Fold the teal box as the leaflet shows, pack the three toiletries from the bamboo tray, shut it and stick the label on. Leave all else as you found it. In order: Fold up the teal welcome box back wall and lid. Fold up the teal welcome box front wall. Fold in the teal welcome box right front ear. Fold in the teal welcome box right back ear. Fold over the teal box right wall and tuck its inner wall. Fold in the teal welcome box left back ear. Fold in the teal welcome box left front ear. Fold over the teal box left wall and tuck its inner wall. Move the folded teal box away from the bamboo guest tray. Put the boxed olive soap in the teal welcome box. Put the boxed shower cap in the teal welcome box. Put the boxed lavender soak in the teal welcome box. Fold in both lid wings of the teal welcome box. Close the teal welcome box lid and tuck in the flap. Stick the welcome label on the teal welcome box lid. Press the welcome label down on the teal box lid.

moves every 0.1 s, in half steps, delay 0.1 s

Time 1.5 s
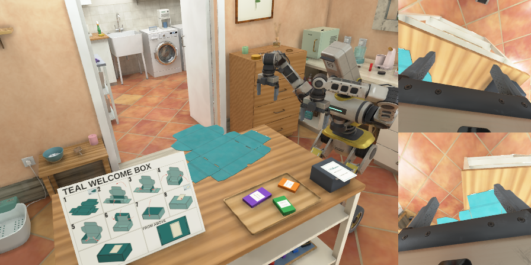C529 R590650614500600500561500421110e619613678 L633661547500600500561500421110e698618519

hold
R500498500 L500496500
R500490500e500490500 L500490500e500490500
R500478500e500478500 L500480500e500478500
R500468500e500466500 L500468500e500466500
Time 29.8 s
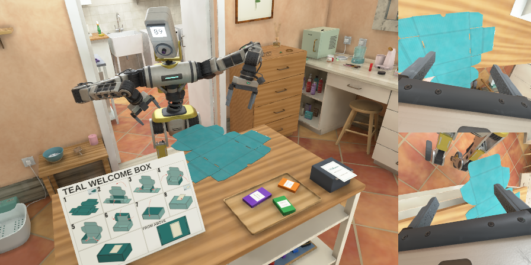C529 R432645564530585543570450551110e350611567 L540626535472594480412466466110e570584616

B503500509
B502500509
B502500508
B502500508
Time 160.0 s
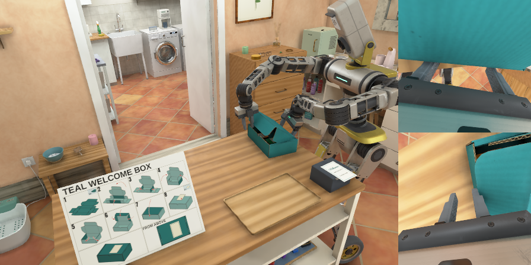C529 R554668563511599503595489528030e598603612 L607686570476595521473473592090e629618489

R459454488495500516500
R476470494
R494480497500500504500
R506456503
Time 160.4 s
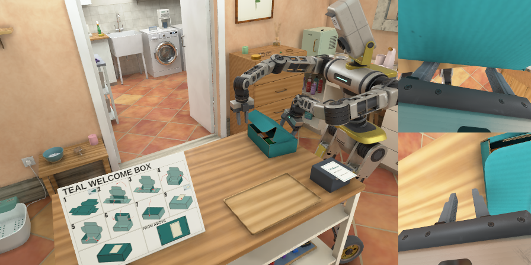C529 R548662561504600501596496528030e599601610 L607686570476595521473473592090e629618489

R519430508
R543436514e506442547
R555460517
R535482511
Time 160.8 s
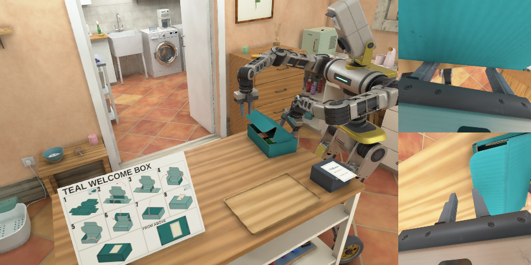C529 R555650563503600501596497528030e599593616 L607686570476595521473473592090e629618489

hold
R500502500
hold
R500510500
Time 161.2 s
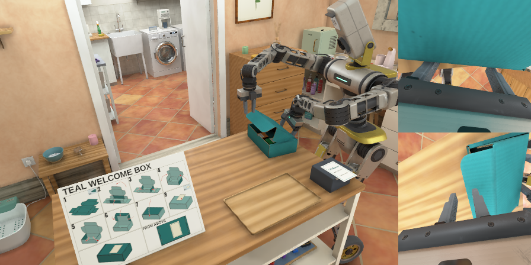C529 R557649564503600501596497528030e600589620 L607686570476595521473473592090e629618489

R496536498
R498560500500500498500
R508564503503500492500
R520556506505500484500
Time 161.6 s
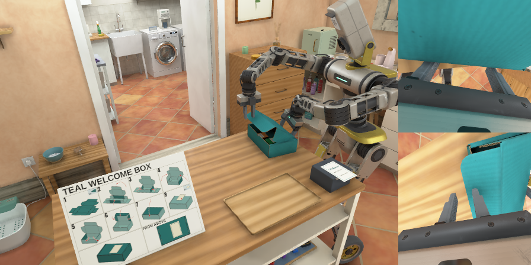C529 R557657564505600501596495528030e599593620 L607686570476595521473473592090e629618489

R529552509506500476500e495530484
R531550509506500474500
R522548506506500480500
R510548503505500486500
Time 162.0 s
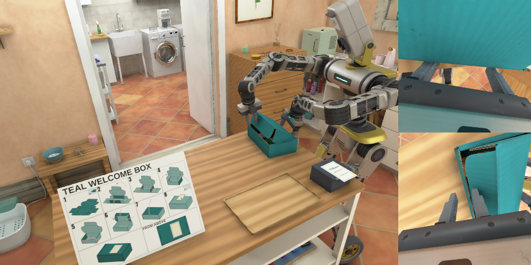C529 R563669566522597506594478527029e597602616 L607686570476595521473473592090e629618489

R500546500
R496538498
R496522498
hold
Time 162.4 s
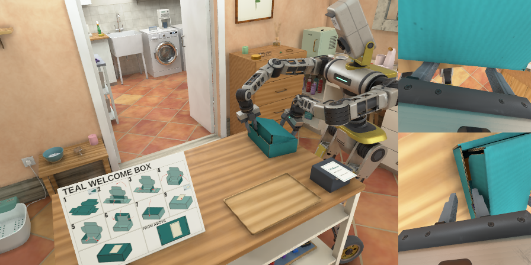C529 R562676566525597507593474527029e597607613 L607686570476595521473473592090e629618489

hold
R490474497497500506470 L498500500
R480442494495500514500
R484406495494500518500e506432525
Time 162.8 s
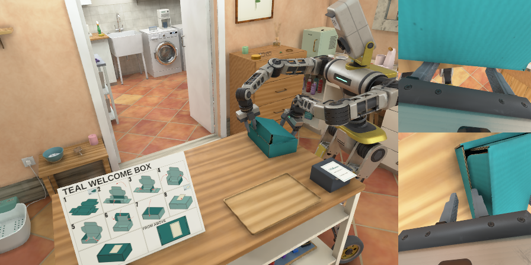C529 R561673565522597506593477527012e597607613 L607686570476595521473473592090e629618489

R500394498494500518500
R529416509494500518500
R556452519496500518500
R570488522497500516500e515454576
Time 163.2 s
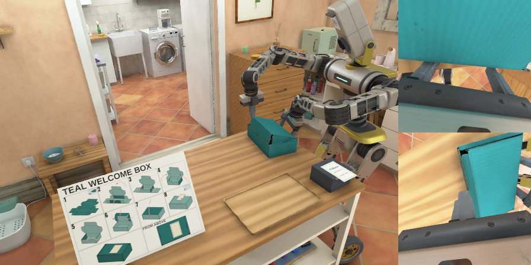C529 R566654566507600502596493528000e600589626 L607686570476595521473473592090e629618489

R572524521495500512500e513472561
R555554515497500508500
R523572508
R498576500
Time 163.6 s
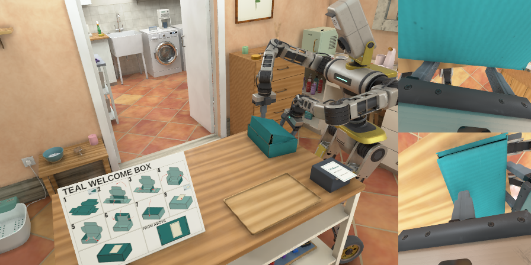C529 R577663570499600500596500528000e601588634 L607686570476595521473473592090e629618489

R484568495
R484556495
R490546497e493522485
R496532500e497510490
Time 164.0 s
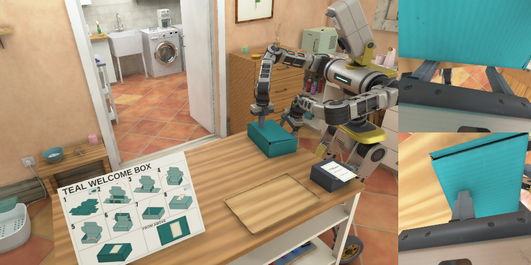C529 R574675569500600500596500528000e598595631 L607686570476595521473473592090e629618489

R498516500
hold
hold
R498486500500500500540 L525468490500500500462
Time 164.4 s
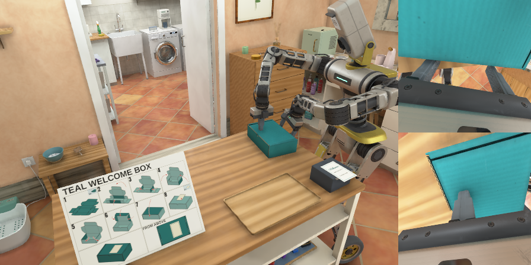C529 R574677569500600500596500528000e598595631 L607686570476595521473473592090e629618489

R498468500500500500540 L548432476
R500456500500500500540 L551402452
R502458500500500500540 L537394429502494498500e549428422
R502460500500498500531 L516410407505474488500e566444410
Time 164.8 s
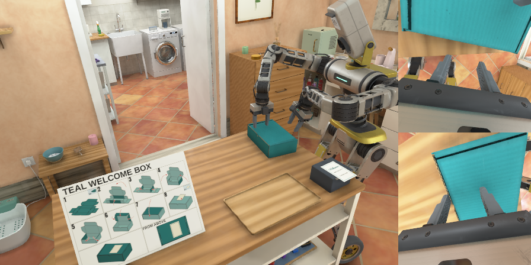C529 R574670569500600500596500528073e599593632 L616671563475595521472472592052e632611482

R504460502 L501438396508452479500
R507458509500496500500 L491472397510436473500
R515462515500492500500e510474521 L483496402513426471500
R524470524500488500500e513472529 L485508402515422467500
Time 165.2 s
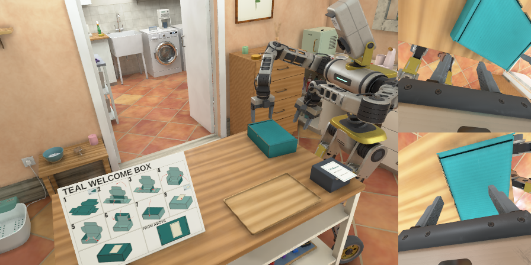C529 R575662570500600500595500530089e600589634 L615660542482596520437473573052e647604464

R532478529500484500500e513482537 L491510403515422467500
R535484535500482500500e512490541 L499510405515424469500
R535486535500482500500 L503508406515424469500
R537488535500482500500 L508508406517424469500
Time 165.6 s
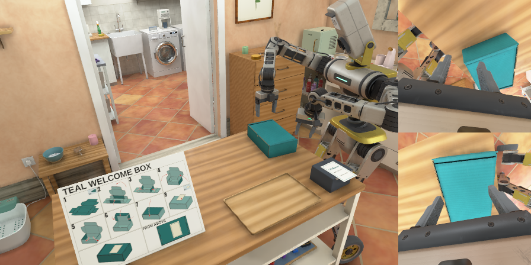C529 R582657577500600500591500542089e603585642 L614662522493597524404487523052e661607453

R537488535500482498500 L514508407517424469500
R537488537500482498500 L520506407517426469500
R535488537502482500500 L526504410519426470500
R537490535502482500500e521492538 L530504410519424470500
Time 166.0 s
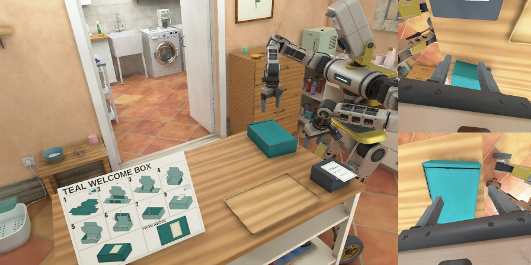C529 R591654585500600500584500555089e608584654 L618663499499593536409514461052e682611445

R537490535500480500500e523494538 L534502411519424472500
R537488537500480498500 L540500411521426472500
R537488537500482498500 L546498414523426472500
R537488535500482500500 L550496414523426472500
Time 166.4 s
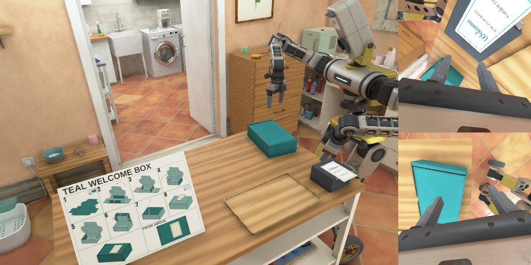C529 R599652593500600500575500566089e613583663 L626663480494587549449539424052e701613444

R537488535500482500500 L554494417525426472500
R537488535502482500500 L560490417526426474500
R535490535502482498500 L564488417526426474500
R537490535500482498500e529506539 L570486418526426476500e584506528
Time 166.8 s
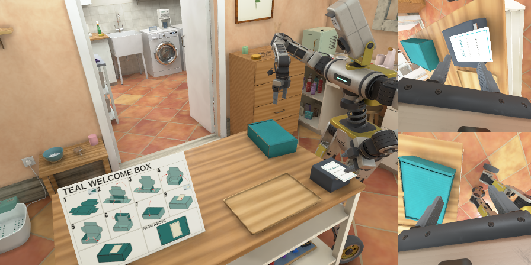C529 R606650600499600500566500575089e617584669 L637662464482580557497558418052e715613446

R533490535500482500500 L569486426526430478500
R522494522 L544490456517456488500
L515496485
R498500500 L498500498
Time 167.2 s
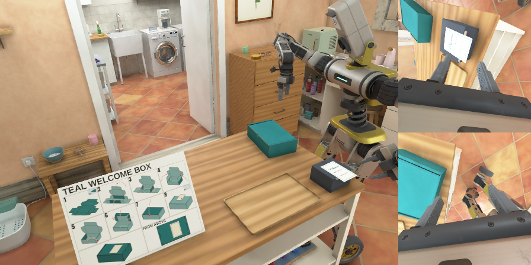C529 R612648605499600500559500581089e622586676 L648659452468574559536567435052e730614451

hold
hold
hold
L487526515
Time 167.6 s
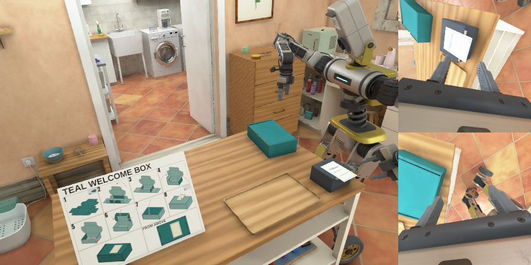C529 R611648605500600500559500581089e622586676 L648659452468574559535567435052e730614451

L475550530500502500500
L473560536
R500500500500498500500 L473556534500502500500
L479548530
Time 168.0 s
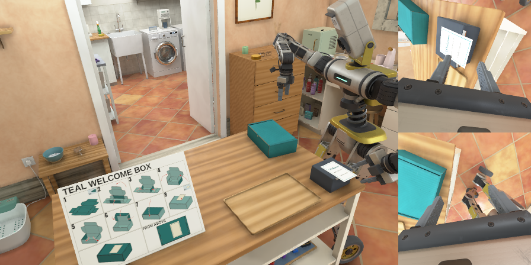C529 R611648605500600500559500581089e622586676 L643671458469574560534567434052e726614449

L484534525
L488516525
L488500527
L490496517
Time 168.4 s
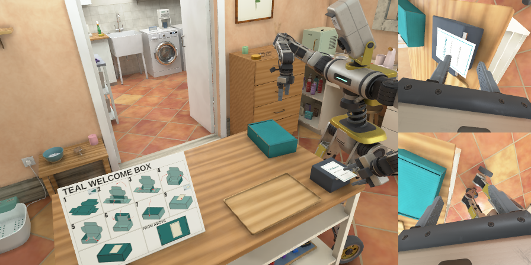C529 R611648605500600500558500581089e622586676 L640675464469574560534567434052e723613449

hold
hold
hold
L500498500500500500460
L500496500500500500460
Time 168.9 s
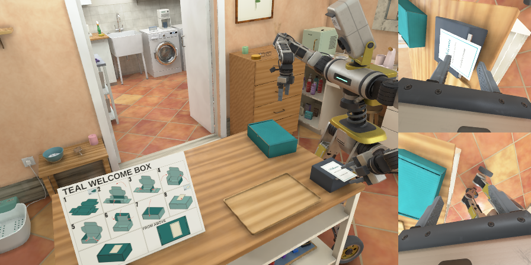C529 R611648605500600500558500581089e622586676 L639675465469574560534567434052e723613448

L500496500500500500463
hold
L502512496
hold
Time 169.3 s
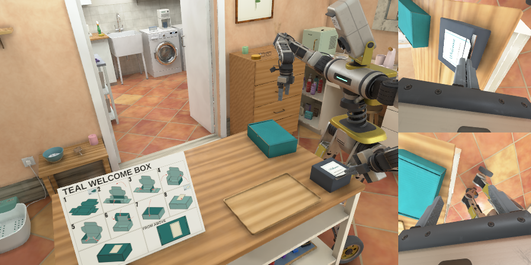C529 R611648606500600500558500581089e622586676 L639672466469573560534568435000e723613449

hold
hold
L505494494
L505472494
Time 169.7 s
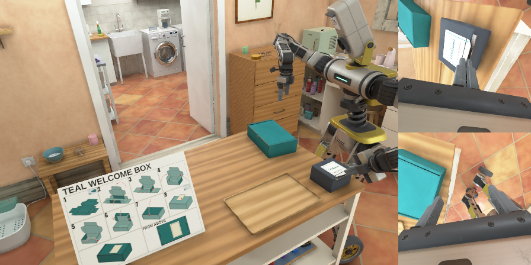C529 R611648606500600500558500581089e622586676 L639672466468573561534569435000e724613449

L500452500
L493442513
L490436517
L490428517
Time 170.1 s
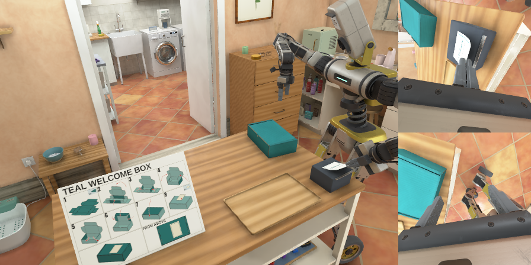C529 R611648605500600500558500581089e622586676 L638660467469574559534567434000e725613449

L495416512e496504502
L497414506e494506497
L500444502
hold
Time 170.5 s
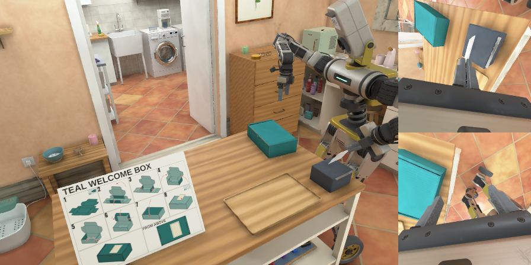C529 R611648605500600500558500581089e622586676 L637645468469575559534567434000e725614449

hold
hold
hold
L467502531500536500500
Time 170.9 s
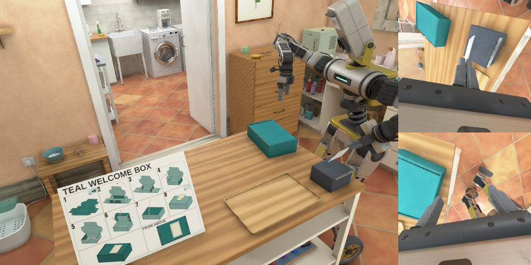C529 R611648605500600500558500581089e622586676 L637644469469574559534567434000e724614449

L436506564500572500500
L420508583500586500500
L424508585500586500500
L431506592500584500500e317486520
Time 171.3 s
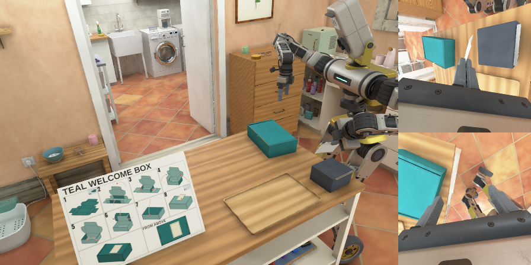C529 R611648605500600500558500581089e622586676 L623646484507574567493567426000e691611444

L435506597500584500500e323486542
L437506601500584502500e325492567
L445508599500580502500e346494582
L468504565500550500500
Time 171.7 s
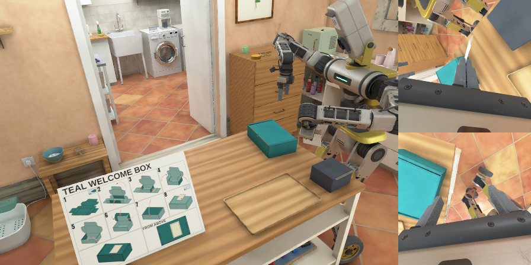C529 R611648605500600500558500581089e622586676 L610647505544574551451567444000e655609457

L490500525
L500500500500500502500
hold
B500500499
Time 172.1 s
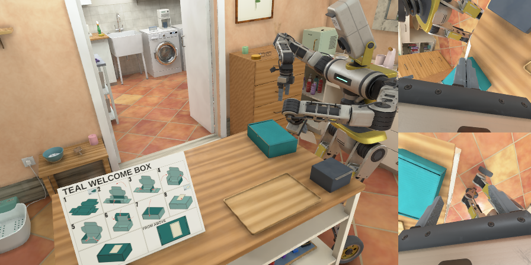C529 R611648605500600500558500581089e622586676 L608647508548574547447567448000e651609460

B500500492
B500500479
L500500502 B500500464
B500500450
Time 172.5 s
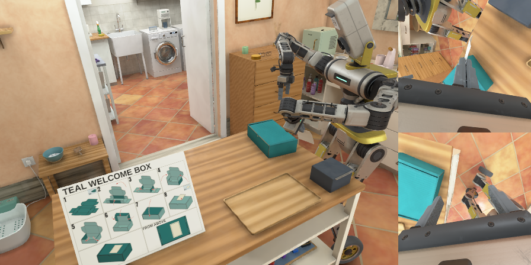C529 R613648609500600500561500579089e625586678 L606647511549574545445567450000e648609461

L500500504500502500500 B500500439
R502500502500502500500 L500500502 B500500432
B500500428
B500500427
